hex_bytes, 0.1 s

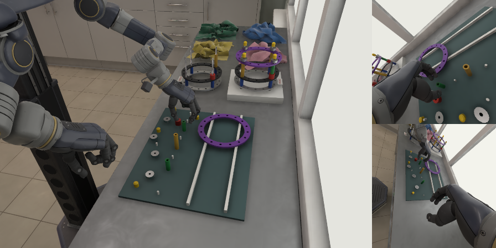R -214 423 410, 0 100 0, 75 0 66, 33, tips 14 23 125, 24 71 125, 6 71 126, -10 40 66, -21 39 59. L -34 578 773, 0 100 0, -99 0 17, 34, tips 15 -22 125, 24 -72 126, 6 -71 125, -10 -40 66, -22 -39 59. Base. Camera 641, -3 62 79, 100 4 0

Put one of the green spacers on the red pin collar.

800800800800800800A998008008008008008008008008008008008008008008007FE7FD84B800800800A4A800800800800800800800800800800800800800800800800800800
